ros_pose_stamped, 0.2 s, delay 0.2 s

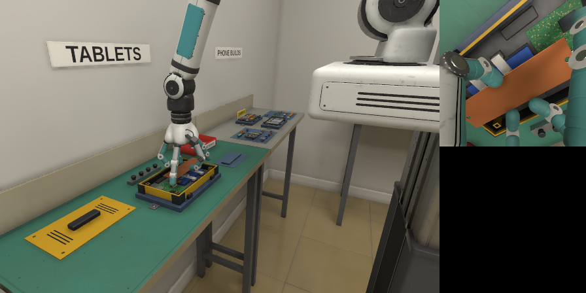R 541 36 56, 0 0 -100, 100 -1 0, 43, tips 0 -32 134, 98 -32 141, 17 23 133, -17 23 133, -98 -32 140. Base. Camera 105 640 401, 43 -83 -35, -89 -46 1
pose: {position: {x: 0.5412, y: 0.0359, z: 0.0560}, orientation: {x: -0.709, y: -0.705, z: 0.000, w: 0.001}}
gripper: {position: 0.0430}
thumb: {thumb_x: 0.0000, thumb_y: -0.0319, thumb_z: 0.1336}
index: {index_x: 0.0979, index_y: -0.0320, index_z: 0.1409}
middle: {middle_x: 0.0169, middle_y: 0.0230, middle_z: 0.1326}
ring: {ring_x: -0.0166, ring_y: 0.0228, ring_z: 0.1326}
little: {little_x: -0.0979, little_y: -0.0318, little_z: 0.1402}
base: {forward: 0.0000, left: 0.0000, turn_left: 0.000}

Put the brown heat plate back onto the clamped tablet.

pose: {position: {x: 0.5404, y: 0.0365, z: 0.0523}, orientation: {x: -0.706, y: -0.708, z: 0.008, w: 0.006}}
gripper: {position: 0.0285}
thumb: {thumb_x: 0.0000, thumb_y: -0.0290, thumb_z: 0.1323}
index: {index_x: 0.0978, index_y: -0.0320, index_z: 0.1410}
middle: {middle_x: 0.0160, middle_y: 0.0209, middle_z: 0.1316}
ring: {ring_x: -0.0149, ring_y: 0.0208, ring_z: 0.1319}
little: {little_x: -0.0981, little_y: -0.0318, little_z: 0.1402}
base: {forward: 0.0000, left: 0.0001, turn_left: 0.000}
